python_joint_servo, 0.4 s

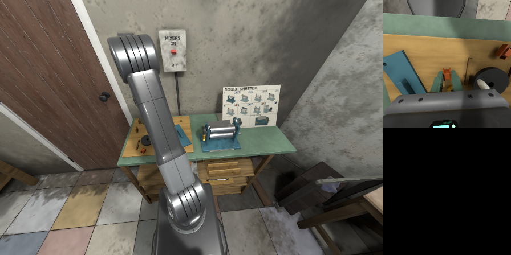R joints -25 40 103 0 37 17, 465 120 38, 0 0 -100, -14 99 0, 20. Torso joints 459. Base. Head -5 44. Camera -87 -7 684, 71 -7 -70, -9 -100 0
arm.servo_j([-0.440, 0.702, 1.794, 0.006, 0.641, 0.296])
arm.gripper.move(0.020)
torso.move(0.459)
base.move(0.000, 0.000, 0.000)
head.move(-0.092, 0.775)

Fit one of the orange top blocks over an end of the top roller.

arm.servo_j([-0.396, 0.611, 1.793, 0.006, 0.735, 0.261])
arm.gripper.move(0.000)
